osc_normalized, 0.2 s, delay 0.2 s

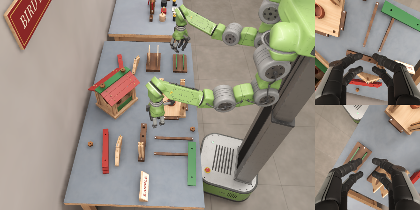R 528 -273 201, 0 0 -100, 60 80 0, 22, tips 18 -19 147, 18 19 146, -18 19 146, -18 -19 147. L 498 315 203, -1 -1 -100, -53 85 0, 22, tips 18 19 146, 18 -20 146, -18 -19 146, -18 19 147. Base. Camera 290 1022 1254, 17 -60 -78, -96 -29 1

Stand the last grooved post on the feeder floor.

[0.001, 0.002, 0.000, 0.000, 0.000, 0.000, 0.65, 0.000, 0.000, 0.000, 0.000, 0.000, 0.000, 0.000, 0.000, 0.000, 0.000, 0.000, 0.000, 0.102, 0.241, -0.049, 0.000, 0.005, 0.227, 0.64, 0.000, 0.000, 0.000, 0.000, 0.000, 0.000, 0.000, 0.000, 0.000, 0.000, 0.000, 0.000, 0.000, 0.000, 0.000]
